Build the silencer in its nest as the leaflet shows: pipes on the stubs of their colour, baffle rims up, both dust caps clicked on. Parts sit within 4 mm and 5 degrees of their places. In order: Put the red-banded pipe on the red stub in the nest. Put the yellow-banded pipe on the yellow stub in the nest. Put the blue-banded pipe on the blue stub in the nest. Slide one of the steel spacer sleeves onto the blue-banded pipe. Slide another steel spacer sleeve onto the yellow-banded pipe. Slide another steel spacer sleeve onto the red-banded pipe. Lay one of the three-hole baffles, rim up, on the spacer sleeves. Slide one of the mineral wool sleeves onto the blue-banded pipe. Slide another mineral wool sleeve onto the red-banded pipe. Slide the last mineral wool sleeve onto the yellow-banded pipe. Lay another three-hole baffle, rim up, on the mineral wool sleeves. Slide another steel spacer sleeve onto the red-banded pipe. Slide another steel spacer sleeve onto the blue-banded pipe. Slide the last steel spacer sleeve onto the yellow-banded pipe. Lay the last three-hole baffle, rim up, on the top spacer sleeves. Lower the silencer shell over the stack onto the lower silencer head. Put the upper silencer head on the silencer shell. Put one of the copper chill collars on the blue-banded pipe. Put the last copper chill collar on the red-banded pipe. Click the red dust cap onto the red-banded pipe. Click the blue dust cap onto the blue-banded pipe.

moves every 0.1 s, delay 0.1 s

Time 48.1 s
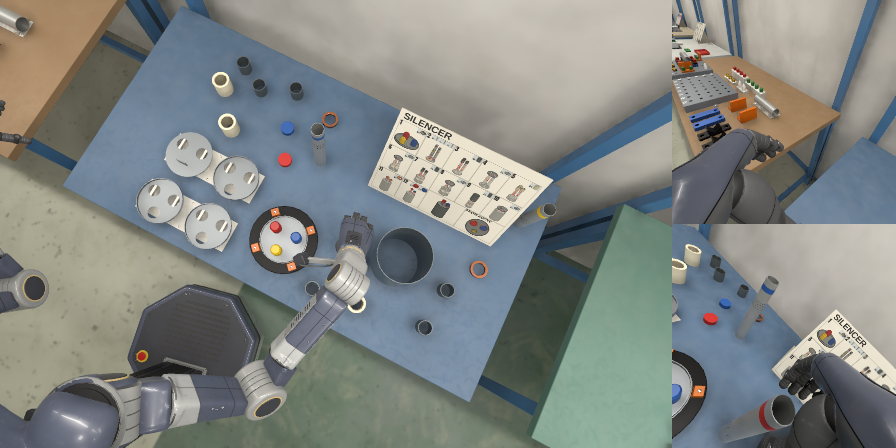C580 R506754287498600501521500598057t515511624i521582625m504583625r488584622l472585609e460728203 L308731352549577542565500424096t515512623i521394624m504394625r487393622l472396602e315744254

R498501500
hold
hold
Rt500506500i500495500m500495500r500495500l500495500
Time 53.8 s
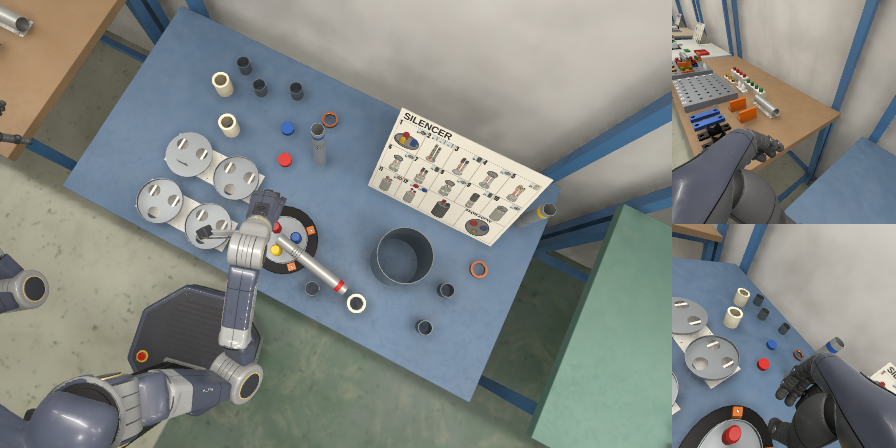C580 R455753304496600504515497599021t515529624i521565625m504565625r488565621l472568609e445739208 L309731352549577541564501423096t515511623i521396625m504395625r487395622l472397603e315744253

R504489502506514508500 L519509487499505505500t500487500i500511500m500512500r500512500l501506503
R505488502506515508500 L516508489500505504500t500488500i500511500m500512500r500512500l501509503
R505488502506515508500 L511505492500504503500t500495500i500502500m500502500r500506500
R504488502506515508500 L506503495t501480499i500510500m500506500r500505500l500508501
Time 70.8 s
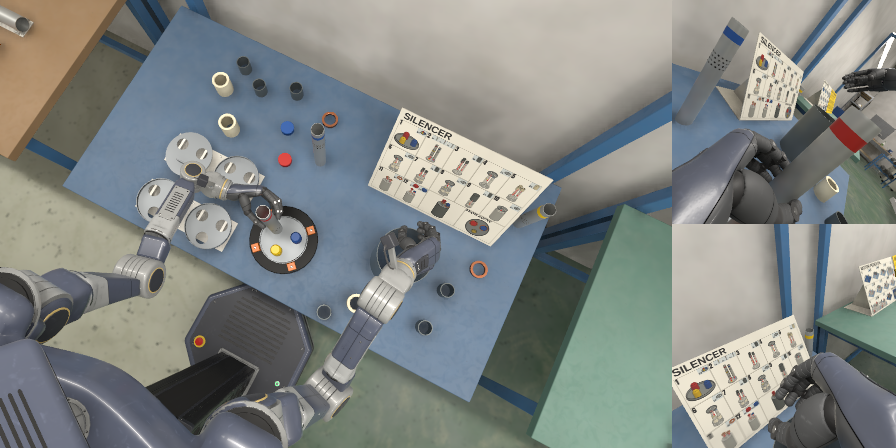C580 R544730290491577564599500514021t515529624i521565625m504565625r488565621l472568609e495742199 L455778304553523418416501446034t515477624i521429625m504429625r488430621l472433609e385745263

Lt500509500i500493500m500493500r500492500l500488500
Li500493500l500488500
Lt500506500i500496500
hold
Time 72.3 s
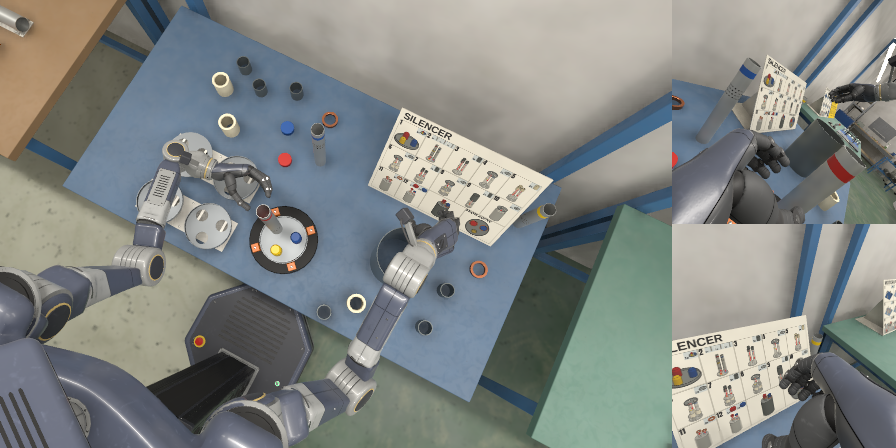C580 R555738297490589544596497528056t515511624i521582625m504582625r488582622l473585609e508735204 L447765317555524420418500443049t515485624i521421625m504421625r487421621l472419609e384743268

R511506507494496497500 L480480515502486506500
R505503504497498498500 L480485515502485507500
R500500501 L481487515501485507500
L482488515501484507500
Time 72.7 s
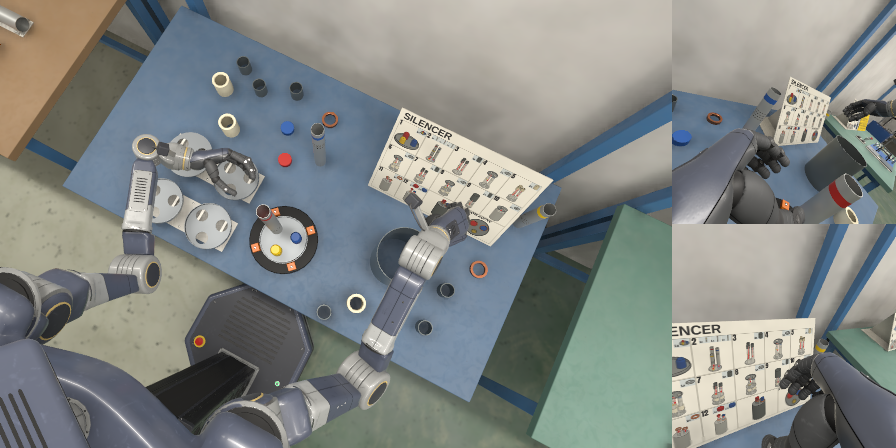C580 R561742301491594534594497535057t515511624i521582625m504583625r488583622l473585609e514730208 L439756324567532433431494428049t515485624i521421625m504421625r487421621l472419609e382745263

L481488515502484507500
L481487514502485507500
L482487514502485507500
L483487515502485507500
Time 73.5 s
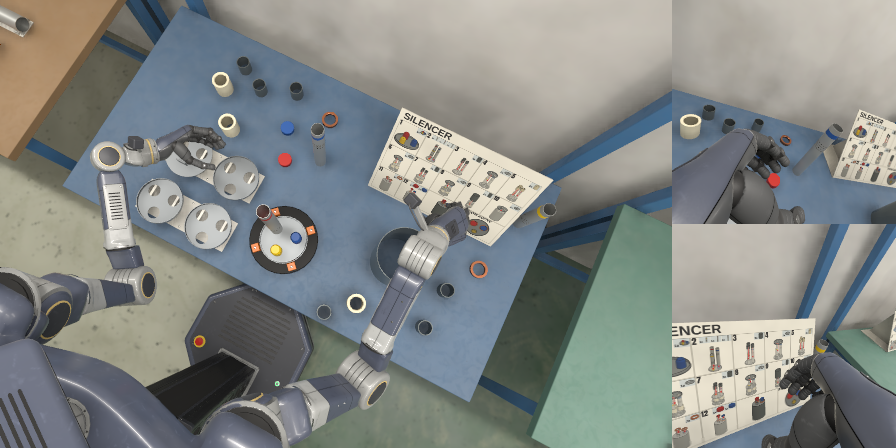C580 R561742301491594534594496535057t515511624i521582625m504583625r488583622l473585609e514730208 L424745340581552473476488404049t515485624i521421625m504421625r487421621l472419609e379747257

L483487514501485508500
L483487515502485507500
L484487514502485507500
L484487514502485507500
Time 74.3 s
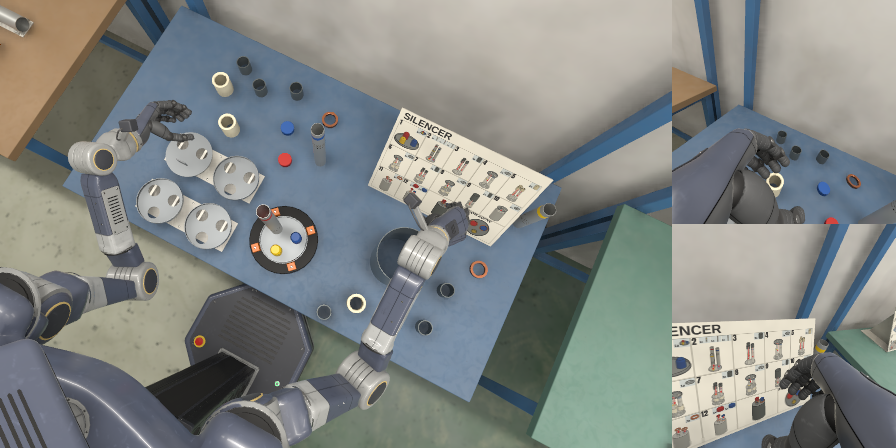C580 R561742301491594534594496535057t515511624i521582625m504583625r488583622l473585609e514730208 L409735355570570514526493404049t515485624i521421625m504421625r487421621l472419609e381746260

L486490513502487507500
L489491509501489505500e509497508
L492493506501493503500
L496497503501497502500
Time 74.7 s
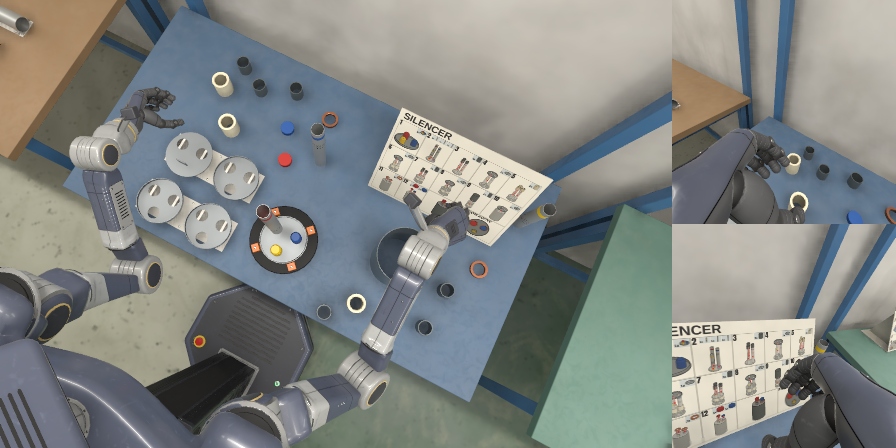C580 R561742301491594534594496535057t515511624i521582625m504583625r488583622l473585609e514730208 L402731361559576528545499410049t515485624i521421625m504421625r487421621l472419609e384745264

hold
hold
B500499500
B503494500
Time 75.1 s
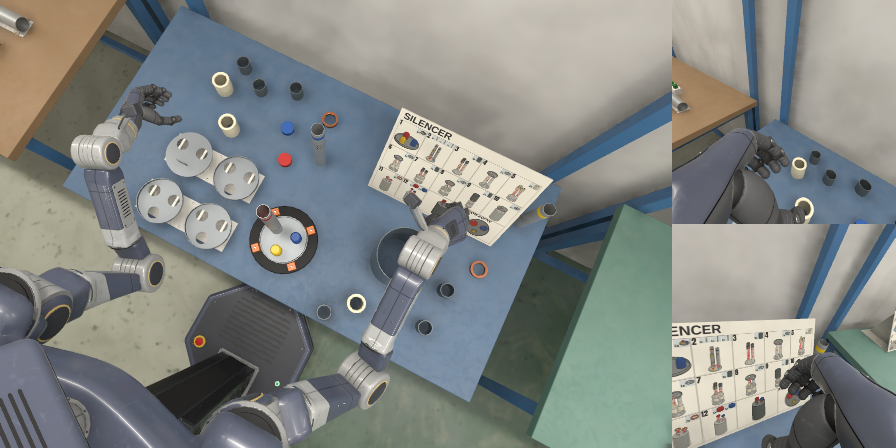C580 R561742301491594534594496535057t515511624i521582625m504583625r488583622l473585609e514730208 L401730362557577530547500412049t515485624i521421625m504421625r487421621l472419609e384744265

B508484499
B513472499
B517461499
B521453499
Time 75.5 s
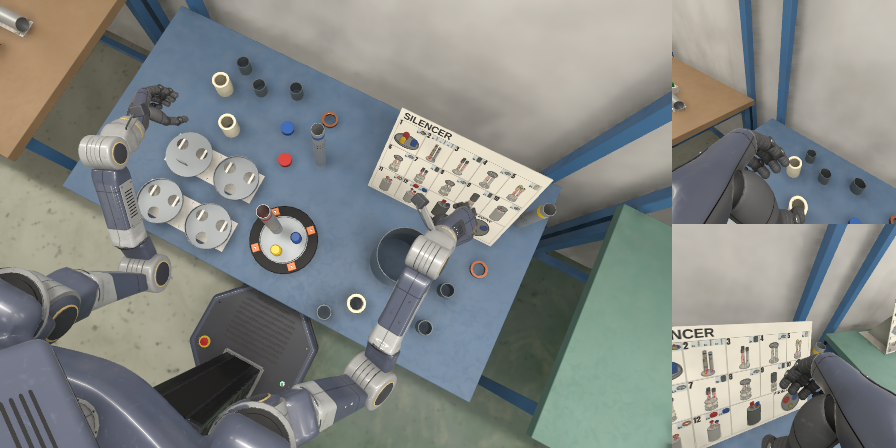C580 R567741301492594534594495535057t515511624i521582625m504583625r488583622l473585609e521730207 L407730362557576530547500412049t515485624i521421625m504421625r487421621l472419609e392744265

B524448499
B525445498
B525445498
B525447499
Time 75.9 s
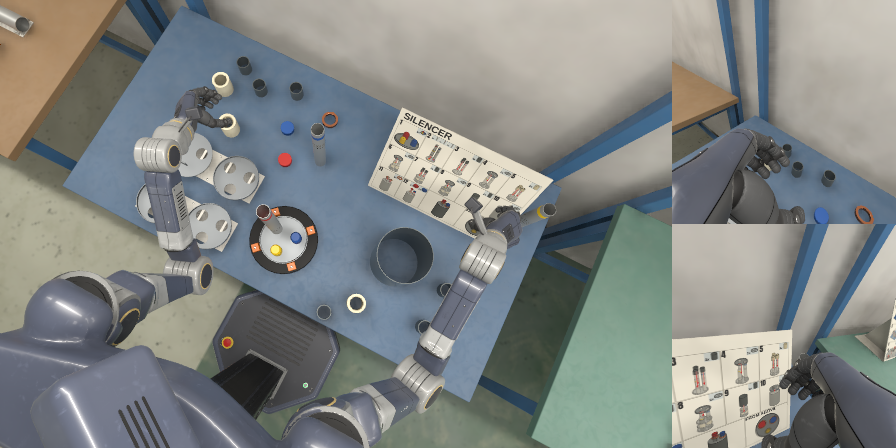C580 R594742298491594534594496534057t515511624i521582625m504583625r488583622l473585609e546730206 L435730361557577530546500411049t515485624i521421625m504421625r487421621l472419609e417744264

B523451499
B519457499
B515466499
B511477499
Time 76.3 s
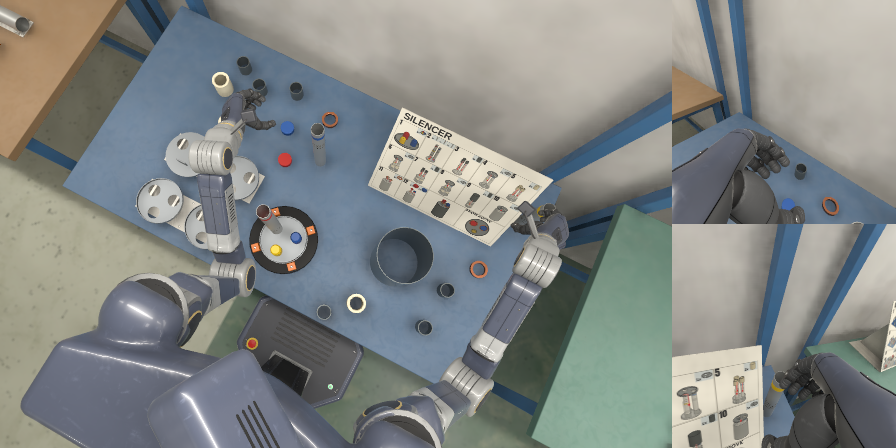C580 R619742297491593534594496534057t515511624i521582625m504583625r488583622l473585609e570730204 L460730360557577530546500411049t515485624i521421625m504421625r487421621l472419609e441744262

B505489499
hold
hold
hold
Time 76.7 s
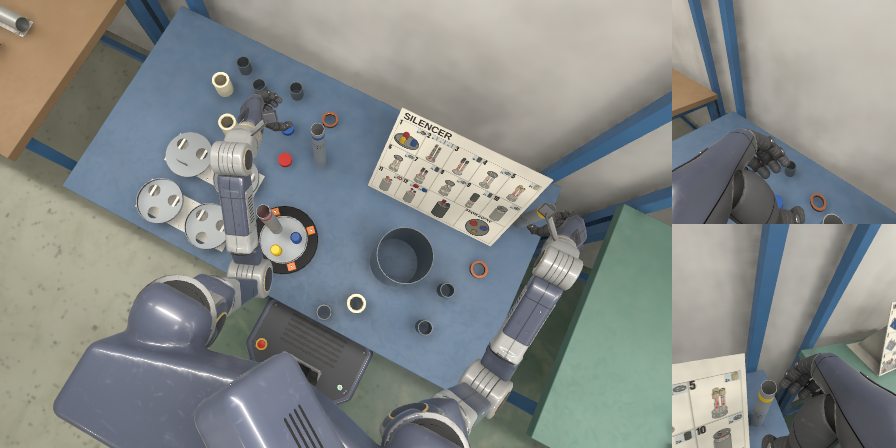C580 R626742296491593534594496534057t515511624i521582625m504583625r488583622l473585609e577730203 L467730359557577530546500411049t515485624i521421625m504421625r487421621l472419609e448744262

L502499499500500500500
L504499499
hold
hold
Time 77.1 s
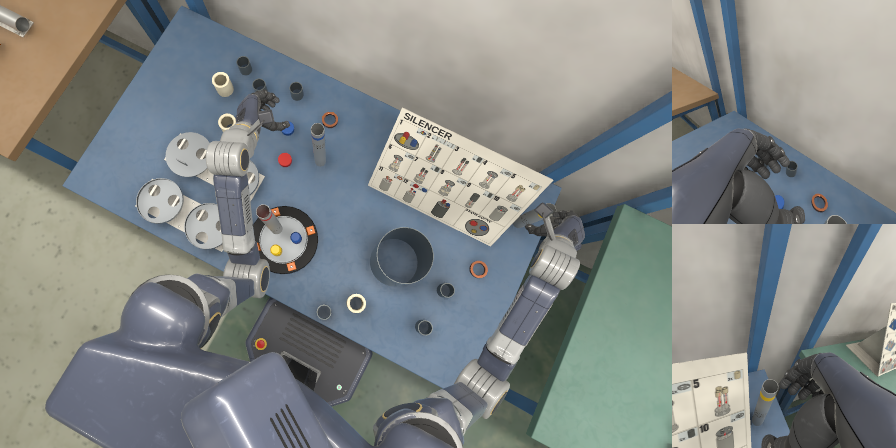C580 R625742296491594534594496534057t515511624i521582625m504583625r488583622l473585609e577730203 L467730359557577530546500411049t515485624i521421625m504421625r487421621l472419609e448744262

hold
hold
R500500501
R507504510496497499500
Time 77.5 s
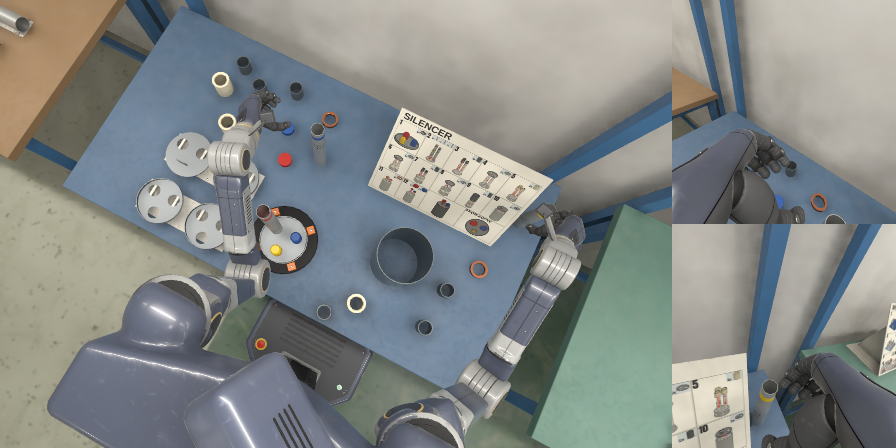C580 R625742296492594534594496534057t515511624i521582625m504583625r488583622l473585609e577730203 L467730359557577530546500411049t515485624i521421625m504421625r487421621l472419609e448744262

R514508520492494497500
R520513523489492495500
R523516520487491495500
R523515518487491495500
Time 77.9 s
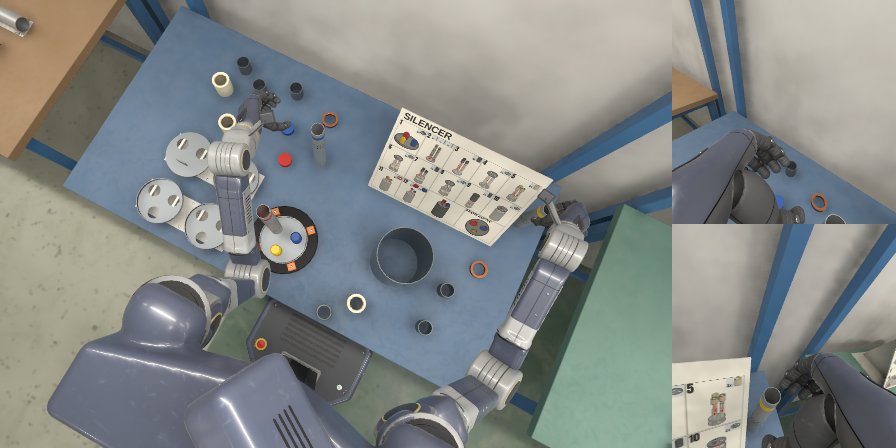C580 R631746303493597523591497542057t515511624i521582625m504583625r488583622l473585609e582724210 L467730359557577530546500411049t515485624i521421625m504421625r487421621l472419609e448744262

R521514516488492494500
R516510512491494495500
R511507507494496497500
R506503503497498498500
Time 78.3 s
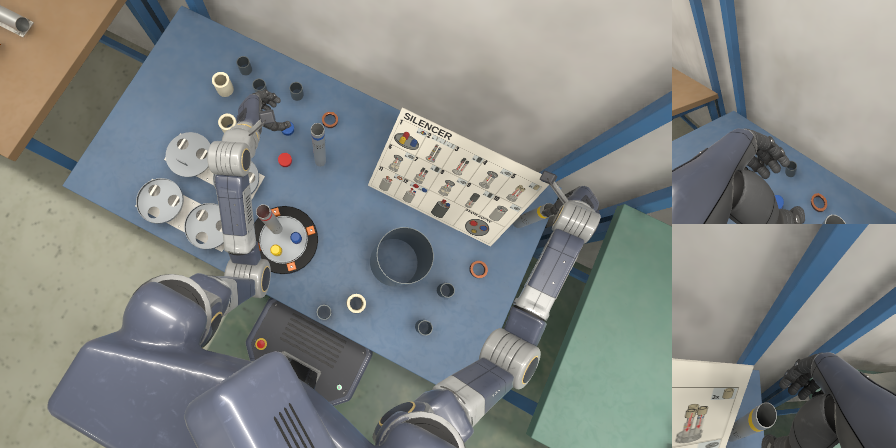C580 R641753309498600505585500553057t515511624i521582625m504583625r488583622l473585609e586713222 L467730359557577530546500411049t515485624i521421625m504421625r487421621l472419609e448744262

hold
hold
hold
hold
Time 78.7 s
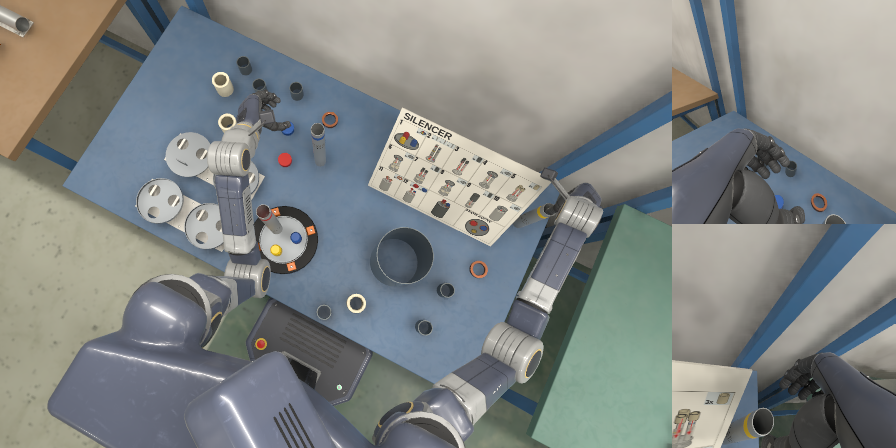C580 R643754310499600502584500554057t515511624i521582625m504583625r488583622l473585609e587711224 L467730359557577530546500411049t515485624i521421625m504421625r487421621l472419609e448744262

hold
R498512499
R498524498
R498529498
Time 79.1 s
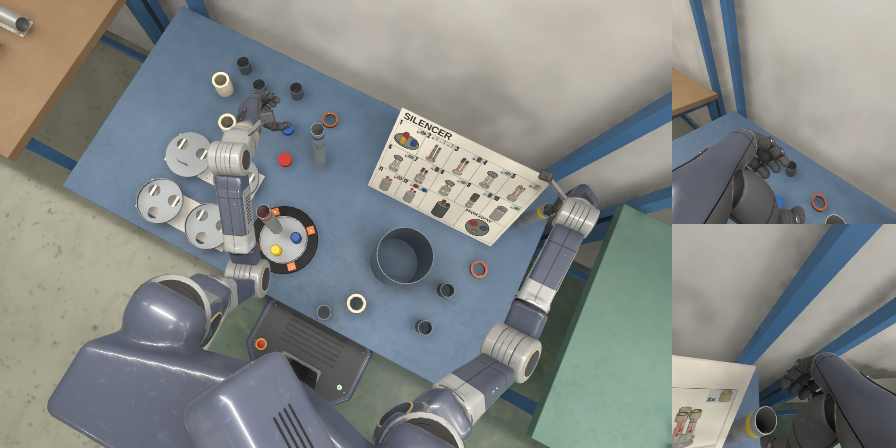C580 R643758310499600502584500554057t515511624i521582625m504583625r488583622l473585609e586712224 L467730359557577530546500411049t515485624i521421625m504421625r487421621l472419609e448744262

R499527498
R499522498
R499516499500500500500
R499507500
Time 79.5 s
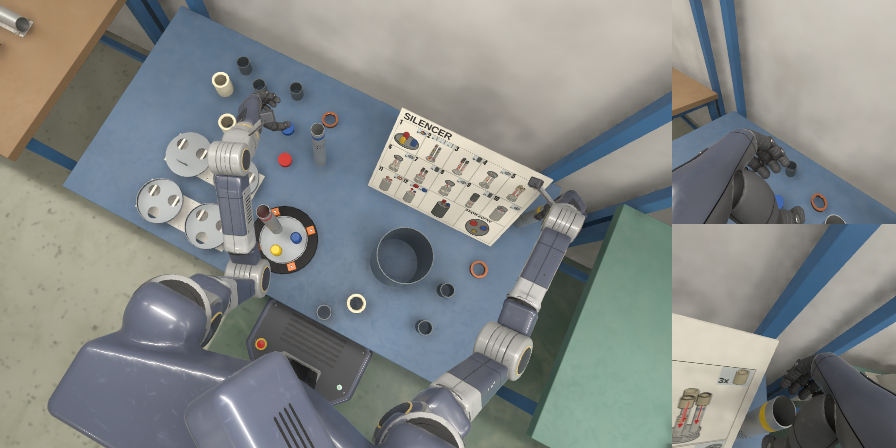C580 R643769310499600502584500554057t515511624i521582625m504583625r488583622l473585609e584715224 L467730359557577530546500411049t515485624i521421625m504421625r487421621l472419609e448744262

R498501499
hold
hold
hold
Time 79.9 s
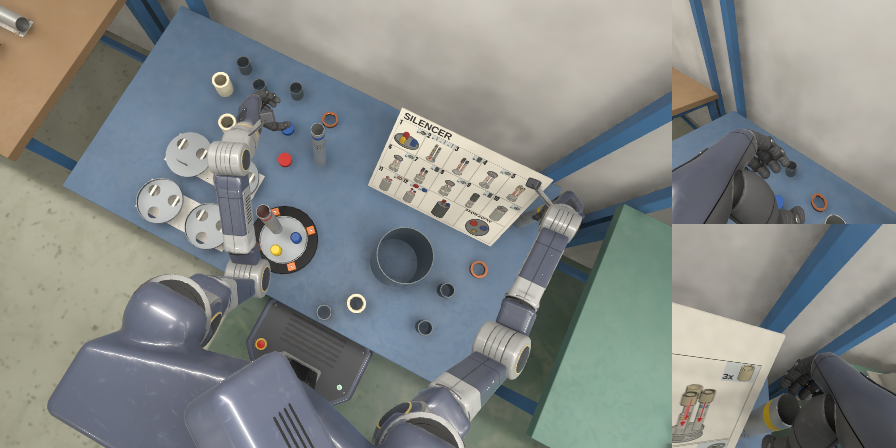C580 R642770310499600502584500554057t515511624i521582625m504583625r488583622l473585609e583715225 L467730359557577530546500411049t515485624i521421625m504421625r487421621l472419609e448744262

hold
R500499499
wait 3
Rt500510500i500492500m500492500r500492500l500490500
Rt500513500i500488500m500488500r500488500l500487500
Rt500512500i500488500m500488500r500488500l500487500
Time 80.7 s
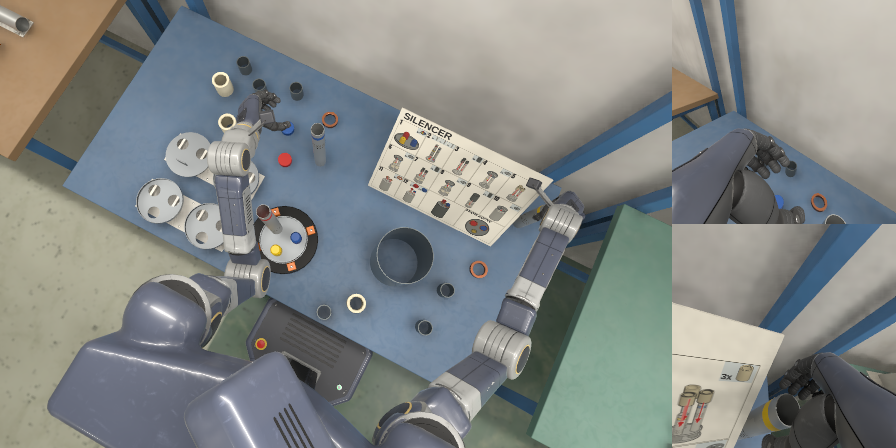C580 R643770310499600502584500554053t515513624i521580625m504581625r488581622l473583609e583715225 L467730359557577530546500411049t515485624i521421625m504421625r487421621l472419609e448744262

Rt500510500i500490500m500490500r500490500l500494500
Rt501505499i500498500m500499500r500495500l500497500
Rt502515496i500494499m500499499
Rt503526492i500489497m500496498l500499500
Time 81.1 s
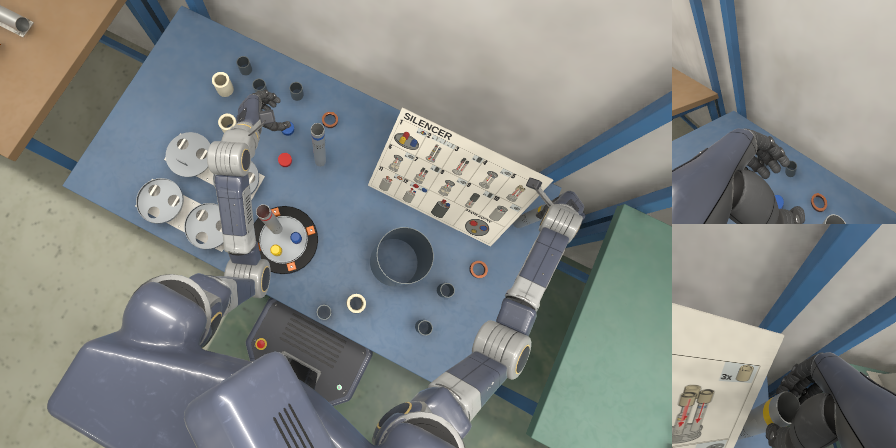C580 R643770310499600502584500554032t515523625i521569625m504569626r488567622l473570609e583715225 L467730359557577530546500411049t515485624i521421625m504421625r487421621l472419609e448744262

Rt502525492i500487496m500494497
Rt502525492i499483495m500490497r500497500l500496500
Rt501520494i499484496m500491498
Rt502520494
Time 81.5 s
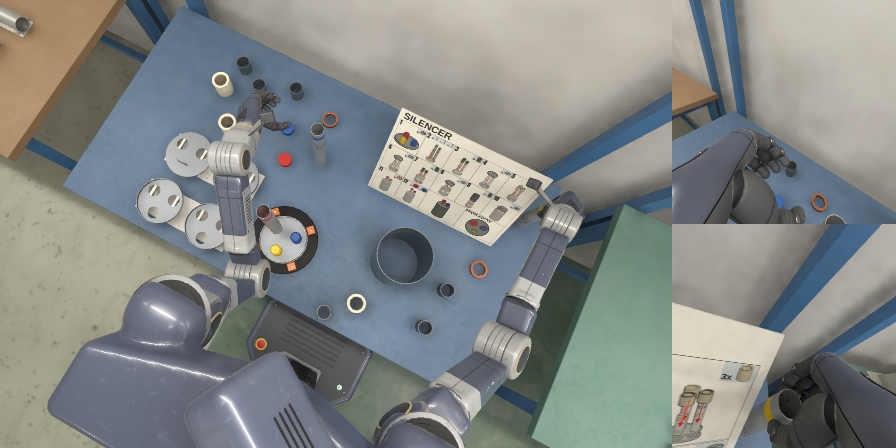C580 R643770310499600502584500554029t515527624i521571625m504570625r488566622l472569609e583715225 L467730359557577530546500411049t515485624i521421625m504421625r487421621l472419609e448744262

Rt502521493
Rt502522493
R499492499e504495500
R499480499t502523493i499484496m501491497
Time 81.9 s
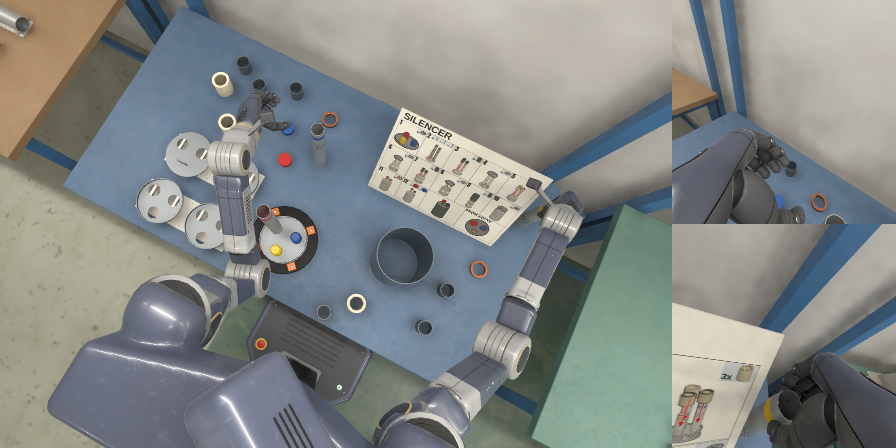C580 R643770310499600502584500554029t515526624i521570625m503570625r488564622l472566609e583715225 L467730359557577530546500411049t515485624i521421625m504421625r487421621l472419609e448744262

R499466499t502525492
R497456498
R496451498i499483495
R496449499
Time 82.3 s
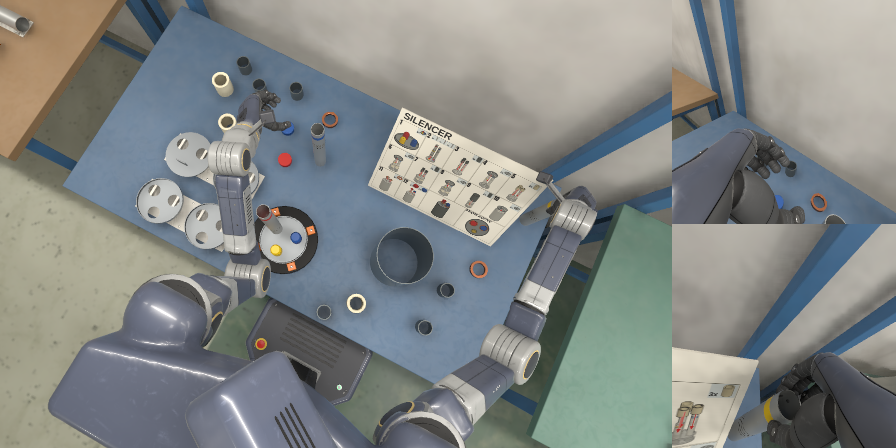C580 R642755310499600502584500554028t515527624i521570625m504570625r488564622l472566609e586713223 L467730359557577530546500411049t515485624i521421625m504421625r487421621l472419609e448744262

R496449499
R495449500e510478505
R495449499
R495449498
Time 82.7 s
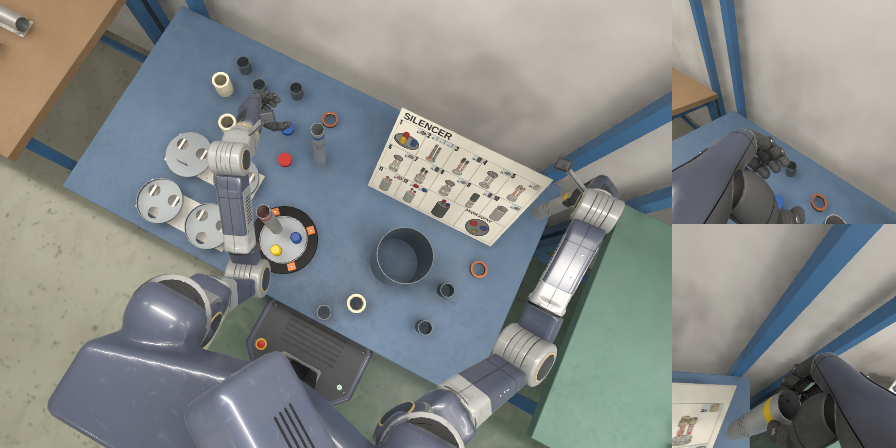C580 R641733310499600502584500554028t515526624i521570625m504570625r488564622l472566609e590706224 L467730359557577530546500411049t515485624i521421625m504421625r487421621l472419609e448744262

R487453498500499500500
R474460497500498500500
R463473495499498500500
R455487493499498500500e499506497
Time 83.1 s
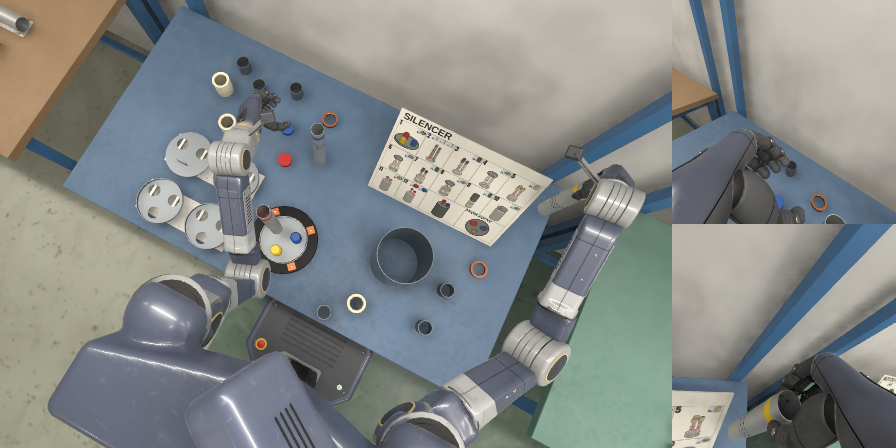C580 R633714309499600502583499555028t515526624i521570625m504569625r488564622l472566609e592699225 L467730359557577530546500411049t515485624i521421625m504421625r487421621l472419609e448744262

R450496493500497500500
R450499492500497501500
R452500492499498501500
R454500493499498501500
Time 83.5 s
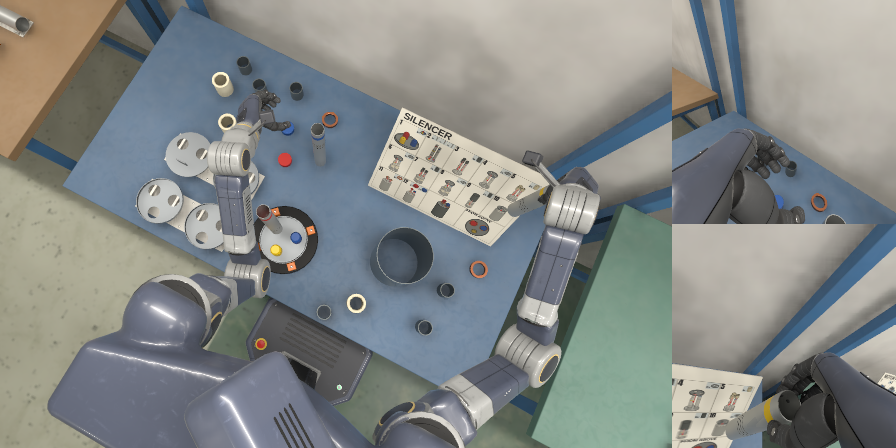C580 R612712306499600502581499559028t515526624i521570625m504569625r488564622l472566609e591704224 L467730359557577530546500411049t515485624i521421625m504421625r487421621l472419609e448744262

R460499495500498500500
R470500496500498500500
R481500497e499500502
hold
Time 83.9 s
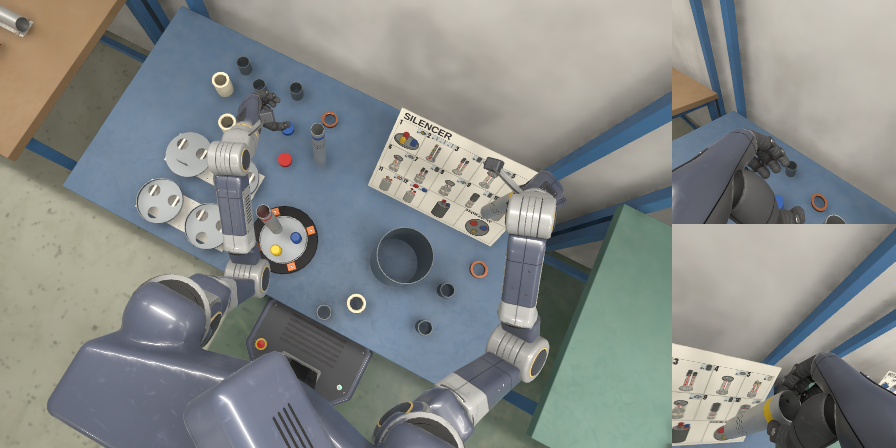C580 R597713304500600502579499561028t515526624i521570625m504569625r488564622l472566609e588708225 L467730359557577530546500411049t515485624i521421625m504421625r487421621l472419609e448744262

hold
hold
hold
B499502500
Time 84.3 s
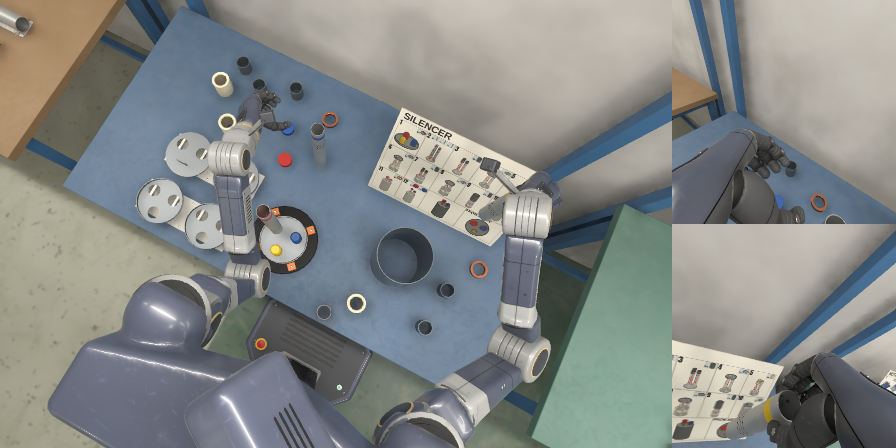C580 R596713304499600501579500561028t515526624i521570625m504569625r488564622l472566609e588708225 L467730359557577530546500411049t515485624i521421625m504421625r487421621l472419609e448744262

B495508500
B489516500
B483524500
B478532501
